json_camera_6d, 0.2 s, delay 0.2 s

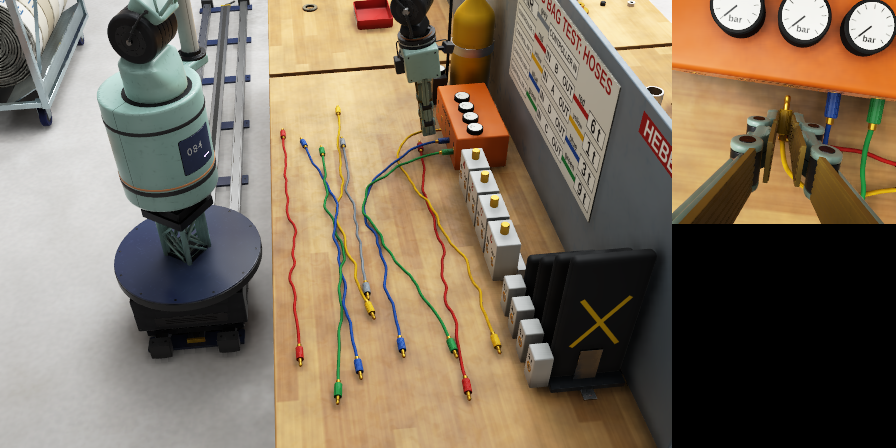R 236 -256 1884, 18 74 64, 8 64 -76, 13. Base. Camera 1895, -4 -76 -65
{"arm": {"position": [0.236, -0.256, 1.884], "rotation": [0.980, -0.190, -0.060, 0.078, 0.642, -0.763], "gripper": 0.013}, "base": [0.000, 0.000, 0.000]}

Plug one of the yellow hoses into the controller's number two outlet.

{"arm": {"position": [0.241, -0.257, 1.884], "rotation": [0.980, -0.189, -0.059, 0.078, 0.642, -0.763], "gripper": 0.001}, "base": [0.000, 0.000, 0.001]}
